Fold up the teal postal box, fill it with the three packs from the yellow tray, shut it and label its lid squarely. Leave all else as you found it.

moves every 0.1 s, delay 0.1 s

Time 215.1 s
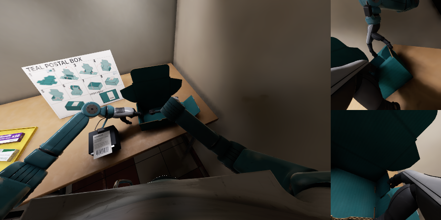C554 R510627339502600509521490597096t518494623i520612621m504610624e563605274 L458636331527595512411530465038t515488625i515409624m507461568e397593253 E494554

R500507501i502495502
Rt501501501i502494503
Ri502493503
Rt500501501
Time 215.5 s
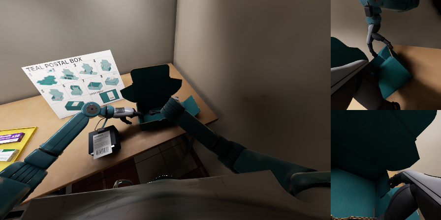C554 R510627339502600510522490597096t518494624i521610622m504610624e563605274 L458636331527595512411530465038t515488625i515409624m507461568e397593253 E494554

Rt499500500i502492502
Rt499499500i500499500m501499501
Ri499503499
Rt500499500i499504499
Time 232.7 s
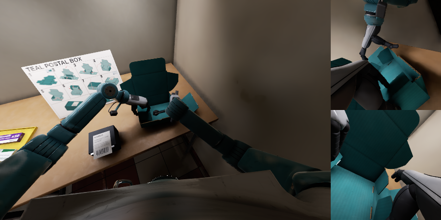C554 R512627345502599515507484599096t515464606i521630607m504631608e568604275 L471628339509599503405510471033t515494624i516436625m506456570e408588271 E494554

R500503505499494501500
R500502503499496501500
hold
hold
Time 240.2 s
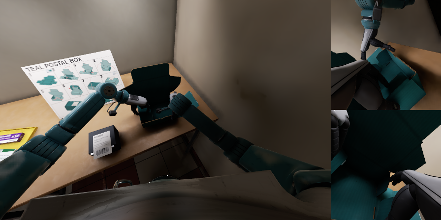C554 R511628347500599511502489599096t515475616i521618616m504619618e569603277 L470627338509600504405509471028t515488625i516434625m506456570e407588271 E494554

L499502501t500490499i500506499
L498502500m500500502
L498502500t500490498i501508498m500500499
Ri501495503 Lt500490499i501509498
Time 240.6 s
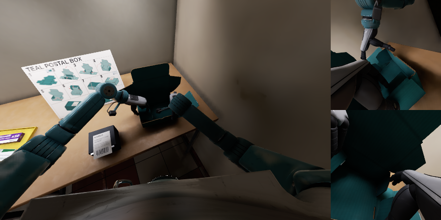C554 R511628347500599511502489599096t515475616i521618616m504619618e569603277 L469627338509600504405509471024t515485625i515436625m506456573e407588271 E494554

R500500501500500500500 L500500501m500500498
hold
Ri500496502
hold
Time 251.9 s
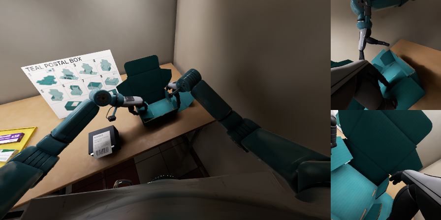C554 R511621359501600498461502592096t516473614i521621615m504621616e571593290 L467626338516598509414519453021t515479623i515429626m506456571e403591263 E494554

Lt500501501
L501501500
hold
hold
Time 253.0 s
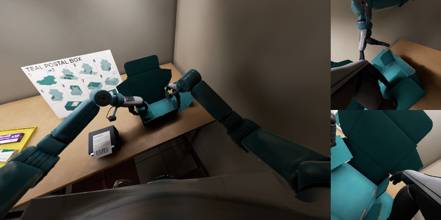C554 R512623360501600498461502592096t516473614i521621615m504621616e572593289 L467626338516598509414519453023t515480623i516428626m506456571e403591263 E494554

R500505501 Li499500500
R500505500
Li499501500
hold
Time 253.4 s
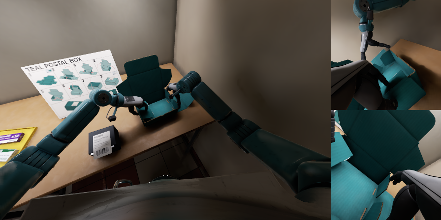C554 R512624360501600499461502592096t516473614i521621614m504621616e572593289 L467626338516598509414519453023t515480623i515428626m506456571e403591263 E494554

hold
R501505498
R502508496
R503509494500499500500i501497501
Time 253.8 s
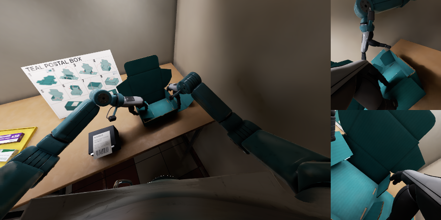C554 R513625360500600500461500592096t516473614i521624613m504621616e572594288 L467626338516598509414519453023t515480623i515428626m506456570e403591263 E494554

R504509493500500500500
R504510493501501500500i501494503 Li501501500
R503510494502502501500i501494503
R501510494503502501500i500494504
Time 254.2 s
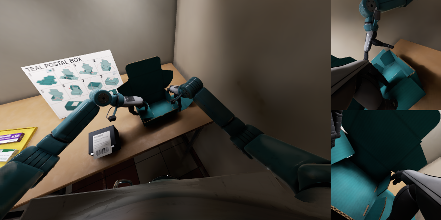C554 R514627358497600505463494593096t515472614i521623613m504621616e575597284 L467626338516598509414519453023t515480623i515428626m506456570e403591263 E494554

R501510495503503501500i500493504 Li500501500
R499509496502504500500
R498507497500505500500i500493504
R497507497499505500500
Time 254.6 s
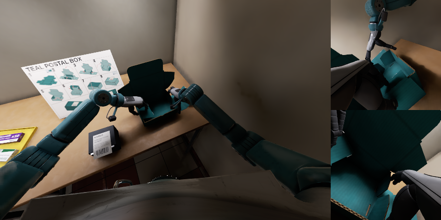C554 R513628356496599511469488594096t515473614i521621614m504621616e575599280 L467626338516598509414519453023t515480623i515428626m506456570e403591263 E494554

R497506498499506499500
R497507498499506499500i501494503
R497507498499506499500
R497506497498506499500
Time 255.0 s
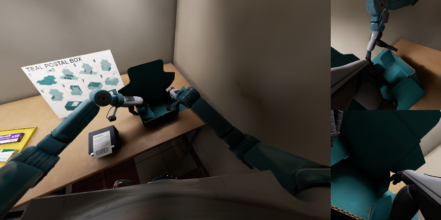C554 R512629356496599514476486596096t515473614i521620615m504621616e573601278 L467626338516598509414519453023t515480623i515428626m506456570e403591264 E494554

R496506498497507499500
R496506499497507499500
R496506498497506499500e492499503
R497506498497506498500e494498505
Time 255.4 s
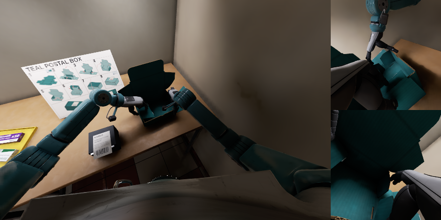C554 R510629355497599514485486598096t515473614i522620615m504621616e569602278 L467626338516598509414519453023t515480623i515428626m506456570e403591264 E494554

R497506499497506498500e494497506
R496506499497506499500i500496503e494497506 Li500502499
R496506499497506499500e494497505
R498505499497504499500e495498504
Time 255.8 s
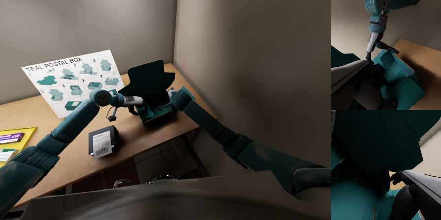C554 R509629355499599514493485599096t515473614i521621615m504621616e568601280 L467626338516598509414519453023t515481623i515429625m506456570e403591264 E494554

R499505500
Li499500500
Ri500494502 Lt500498501
hold
Li500499501
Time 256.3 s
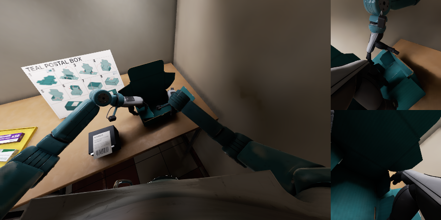C554 R509629355499599514495486599096t515473614i521621614m504621616e567601280 L467626338516598509414519453023t515481624i515429625m506456570e403591263 E494554

hold
R499505500498502500500i501495503
R497506500498504500500
R497506499498505499500 Lt500498499
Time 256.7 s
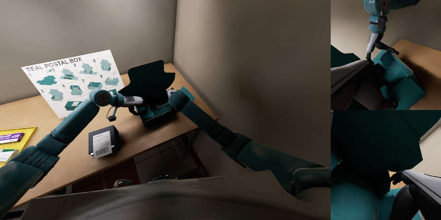C554 R508629355499599515497485599096t515473614i521621615m504621616e566601280 L467626338516598509414518453024t515480624i515428626m506456570e403591264 E494554

R497506499498506499500
R496506500499506499500 Lt500498499i501501500
R497506500499505499500
R497506500498505499500
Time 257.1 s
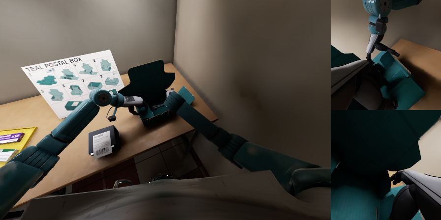C554 R507629355501599517505483598096t515473614i521621615m504621616e563602279 L467626338516598509414519453023t515480624i515428626m506456570e403591264 E494554

R496506499498505500500
R497506499498504500500t501500499 Li500502499
hold
Ri501495503
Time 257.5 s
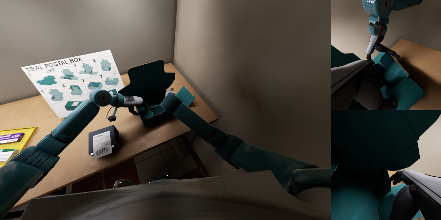C554 R506630355501598517510483598096t516477616i521621615m504621616e560602279 L467626338516598509414519453023t515480624i515429625m506456570e403591264 E494554

R500505500
Rt500495497
Rt500494497
Lt500496500i500503499m500500504
Rt502496497i502494502 L502503502498500503500t502482497i502518495m500500502
Rt501498499i501494503 L503507503496499507500t503467490i504531488m500500498
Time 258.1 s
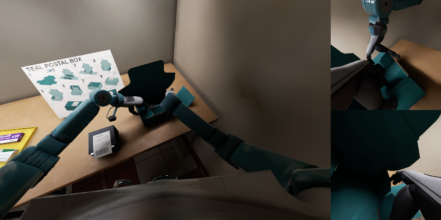C554 R506630355501598517510483598096t515470612i522621615m504621616e560602279 L468627339513599507413515452013t515475623i516437623m506457573e404591264 E494554

Rt500503502m500499500 L503509502495499510500t504462485i505535484m500500497
Rt500505504i499495503 L503509502494500511500i504523489m500500497
Rt500505503 L502508501495500509500t503470486i504522490m500500497
Rt500504502m500499500 L501509500496500507500m500500497
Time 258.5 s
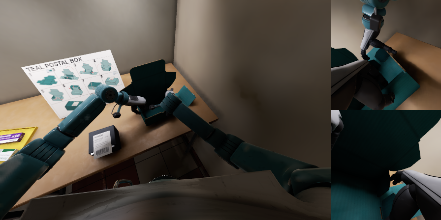C554 R506630355501599517510483598096t515474615i521622614m504620616e560602279 L468628339501600501413502451000t517466621i518446621m507456569e407589270 E494554

Rt500504502m500498501 L500509499m500500497
Rt500498498i500499500m500501500 L499510499t503470486m500500497
Rt500497499 L497510498500501498500
Ri500498501 L496509497501501495500t503471486i504523487m500500497
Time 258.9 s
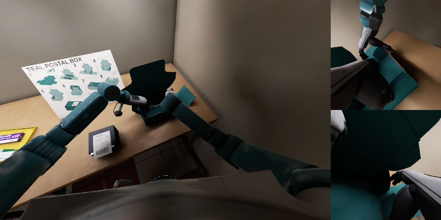C554 R506630355501599517510483598096t515475615i521623613m504620616e560602279 L467628339500600501413500451000t516466622i517446621m507456565e407588270 E494554

Ri500496502 L496509497502500495500
Rt500499499i500495503 L495509497503500495500
L495509497502500496500m500499499
Ri500494504 L496509497501500497500
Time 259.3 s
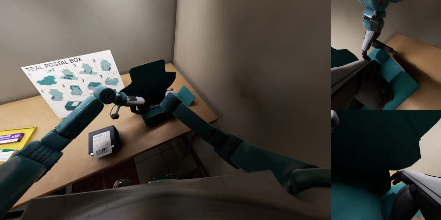C554 R506630355501599517510483598096t515473614i521624613m504621616e560602279 L467628338508600505413509452000t516464621i517444622m507456563e404590266 E494554

L496508498t503474488i505526485
Ri501493504
Ri501493504
Ri501492504
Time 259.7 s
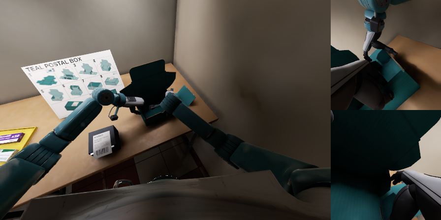C554 R506630355501599517510483598096t515473614i521622614m504621616e560602279 L467628338510599506413511452000t516464621i517444622m507455563e404590265 E494554

hold
hold
hold
Ri500493503 L497509498502499495500
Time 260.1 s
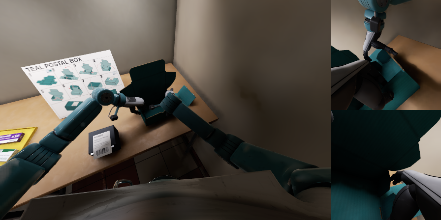C554 R506630355501599517510483598096t515473614i521622614m504621616e560602279 L467628338510599506413511452000t516464621i517444622m507455563e404590265 E494554

Ri500492503 L497510497505499489500
L496511497507499486500
Ri500493504 L496513497507499487500
L496515497506500488500t504476489i506528484
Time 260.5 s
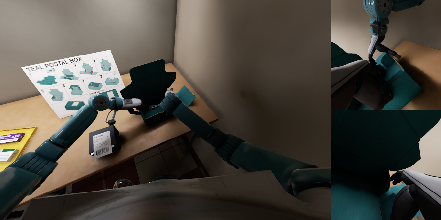C554 R506630355501599517510483598096t515473614i522621614m504621616e560602279 L467628338530594518419534453000t515462620i516442623m507455563e402594258 E494554

L497516498505500490500t504475488i505527485
L498518498503500494500
Ri499492504 L499519499502500497500
L500519499t503479491
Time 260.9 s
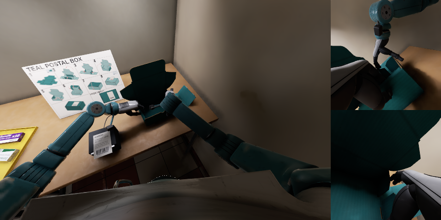C554 R506630355501599517510483598096t515473614i522621615m504621616e560602280 L466629338538590523422545455000t516458618i517440623m507455563e402597253 E494554

L501520500
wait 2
Ri499492503
hold
L502518500497500502500t503484494i505530486
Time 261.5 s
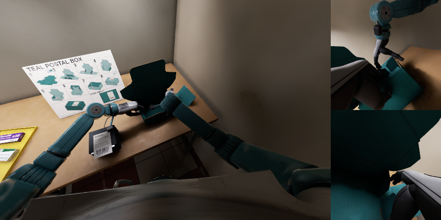C554 R506630355501599517510483598096t515473614i521620615m504621616e560602280 L466630338539589524423545455000t516457618i517439624m507455563e402597253 E494554

L502515500495500506500t502491497i503523490
L502512500493501510500t501498501i502517495m500499499
L503511501492501512500t501502502i501513496
Ri500494503 L504511500492501513500t500504503i499510497
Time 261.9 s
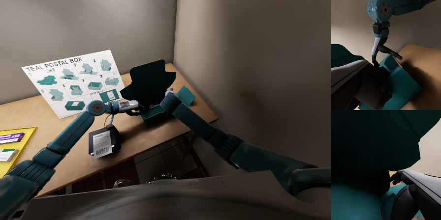C554 R506630355501598517510483598096t515473614i520620615m504621616e560602279 L466630338529594517419534453000t516460620i517439624m507455562e401595256 E494554

L502510500494500511500t500503502i500508498
L500511500495500508500t500502501i500504499m500500501
L499512499496500505500t500499500i500502500
L499513499t500496499i500505499
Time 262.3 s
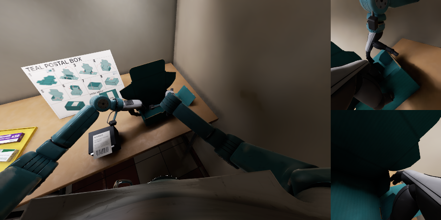C554 R506630355501598517510483598096t515473614i521620615m504621616e560602279 L466631338519597512416523451003t516465622i516440624m507454560e402593261 E494554

L498514499t500498500i500507499
Ri501494504 L498515499
Li501506499
hold
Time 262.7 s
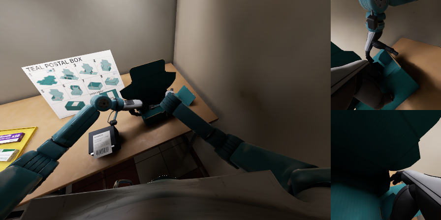C554 R506630355501599517510483598096t515473614i521621615m504621616e560602280 L467631339519597512416522451002t515465622i516441625m507454560e402593261 E494554

hold
hold
hold
Ri500493503
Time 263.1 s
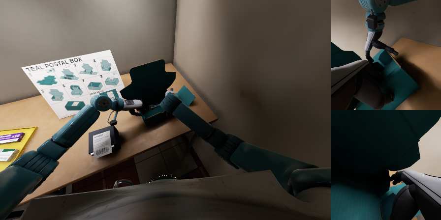C554 R506630355501598517510483598096t515473614i521621615m504621616e560602280 L467631339519597512416522451002t515465622i516442625m507454560e402593261 E494554

Lt501496499i501507498m500501503
Lt502485495i503518493m500501505
Ri500494502 L498515498t504472488i506529485
L498516498t504468484i507532481m500501504
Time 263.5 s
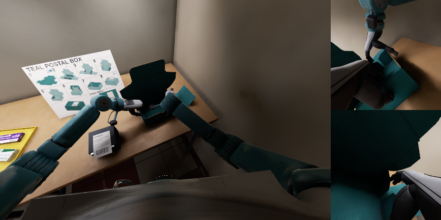C554 R506630355501598517510483598096t515473614i521620615m504621616e560602280 L467631338519597513415522451000t516463622i516445624m507454561e402593261 E494554

Lt504468484i507532481m500501503
L498517499t504468483
L498518499m500501502
Ri499494503 L498519499497500502500
L499520499
L499520499496500503500
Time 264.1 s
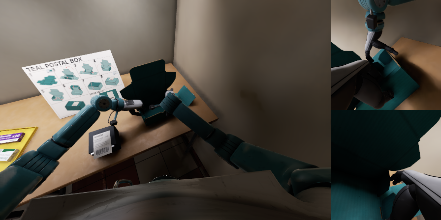C554 R506630355501599517510483598096t515473614i521621614m504621616e560602280 L467631339517598513415521451000t516462622i516445624m507454560e403593261 E494554

L499521499
L499521499496500502500
Ri500494504
hold
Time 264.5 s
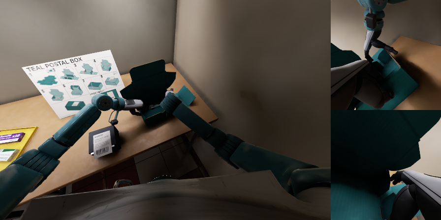C554 R506630355501599517510483598096t515473614i521621614m504621616e560602280 L467631339516598512415519451000t516462622i516446624m507454560e403593262 E494554

hold
hold
Ri500493503 L497521498498500499500
L496521498499500498500t503473487i505526485
L496521498498500498500t502480492i504520490
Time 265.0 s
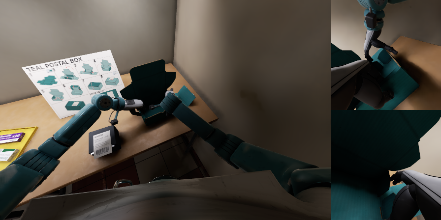C554 R506630355501599517510483598096t515473614i521621615m504621616e560602280 L466631339517598513415521451000t516462622i516445624m507454560e402593261 E494554

L497522498498500498500t502484494i503516493
L497523498t501487496i502514495
Lt501489497i502511496
L497524498496500502500t501491497i501510496
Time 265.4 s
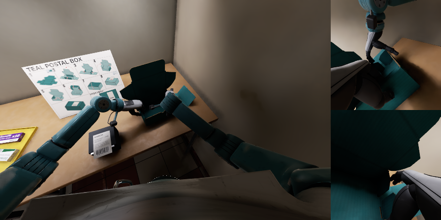C554 R506630355501599517510483598096t515473614i521621615m504621616e560602280 L466631339520597514416524452000t516463623i517445624m507454561e402593260 E494554

Lt501492497i501509496
Ri499494503 L497524498495500503500t501492498i501508497
Lt501493498
Lt500493498i501507497
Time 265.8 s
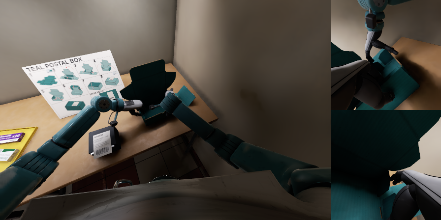C554 R505630355501599517510483598096t515473614i521621615m504621616e560602280 L466631339517598513415522451000t516464623i517445624m507454560e403593261 E494554

hold
hold
L497519498t500494499i501506498
L497515499497501499500t500495499i501505499
Ri500493503 L497512499499501496500
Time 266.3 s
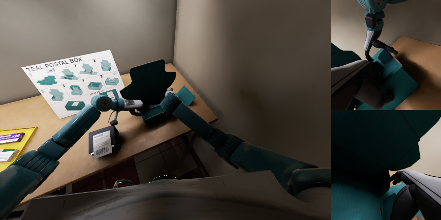C554 R506630355501599517510483598096t515473614i521621615m504621616e560602280 L467631339519597513415523452000t516465623i517445624m507454560e403593261 E494554

L497508498501500494500i500505499
L496507498503500492500t500495499i500504498
L496506499504500490500
L496507499503499492500t501496499
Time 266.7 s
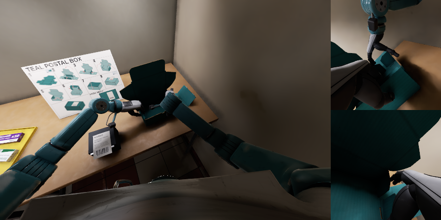C554 R506630355501598517510483598096t515473614i521620615m504621616e560602279 L466631338530594518419535454001t515465623i516444624m507454563e402595256 E494554

L496507499502499495500
L497507499501500497500
hold
hold
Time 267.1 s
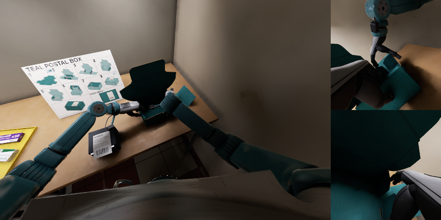C554 R506630355501599517510483598096t515473614i521620615m504621616e560602279 L466631338534592521420539455001t515464623i516443624m507454563e402596254 E494554

Ri501494503 Lt500493498i501509497m500501500
Lt502481493i504520491m500501501
Lt504469485i507532482
Ri500495503 Lt504467483i507534480m500501500
L498507499i508535479
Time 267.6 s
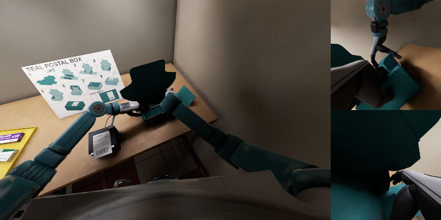C554 R506630355501598517510483598096t515473614i521620615m504621616e560602279 L466631338534592521420540455000t515463623i516444624m507454564e402596254 E494554

Rt501501501 L498509499t504467483
L498511499m500500499
L498514499
L498516499498500501500
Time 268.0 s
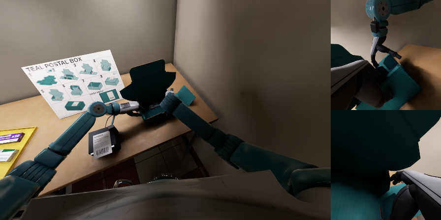C554 R506630355501599517510483598096t515473614i521621615m504621616e560602279 L466631338534592521420540455000t515462623i516444624m507454564e402596254 E494554

L498518500497500502500
L499520500496500504500
L499521500495500506500
Rt500500499 L499521500494500507500
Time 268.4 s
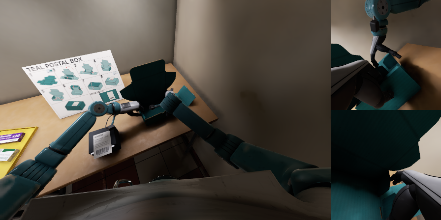C554 R506630355501599517510483598096t516473615i521621615m504621616e560602280 L466631339531593520419537454000t515462623i516444624m507453562e402595256 E494554

Ri500493502 L500522500493500508500
L500522500493500508500
L500523500493501508500
Ri500494503 L500523500493501508500
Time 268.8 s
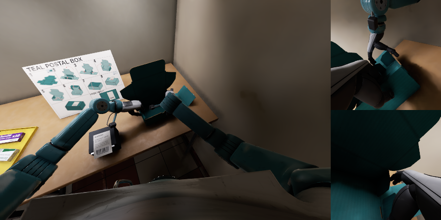C554 R506630355501599517510483598096t516477616i522620614m504621616e560602280 L466631339521597515416526452000t516463623i516445624m507454560e402594260 E494554

L500523500493500508500
Rt500498499 L499524500493500507500
Ri500494504 L499524500494500506500
hold
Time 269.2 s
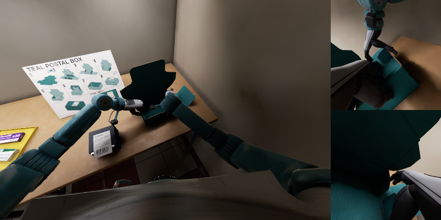C554 R506630355501599517510483598096t515474615i522621614m504621616e560602280 L467631339514598510415517451000t516463623i516446624m507455559e403592263 E494554

Ri499494504 L498523499t504466482i507532480
hold
hold
hold
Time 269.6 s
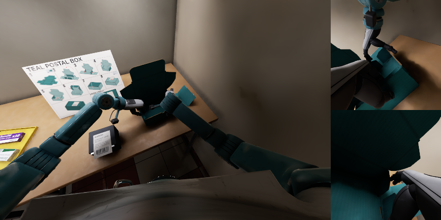C554 R506630355501599517510483598096t514473614i521621615m504621616e560602280 L467631339513599510415517451000t516463623i517446624m507455559e403592264 E494554

L498524498t504469484i506530482
L497524496497500500500t503474488i505525487
Ri500493502 L497525496498500500500t502477490i504522489
L497526496498500500500t502480492i504519491
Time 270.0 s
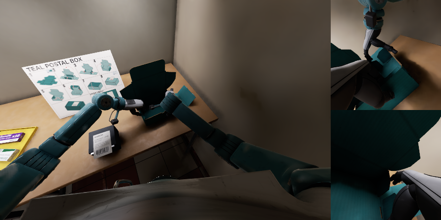C554 R506630355501599517510483598096t514473614i521620615m504621616e560602280 L466631339515598511415519451000t516463623i517446624m507454559e403592262 E494554

L497527496498501500500t502482493i503517492
L497527496497501500500t501483494i503516493
Lt501484495i503515494
L497527496496500501500t501485495i503514494
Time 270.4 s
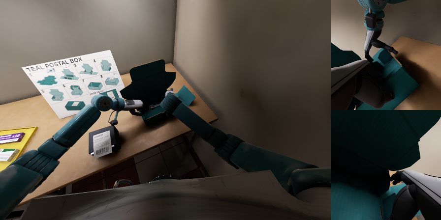C554 R506630355501599517510483598096t514473614i521620614m504621616e560602280 L466631339517598513415521451000t516464623i517446624m507454560e403593262 E494554

Ri500494503
Lt501486495i501514494
hold
Li501513495
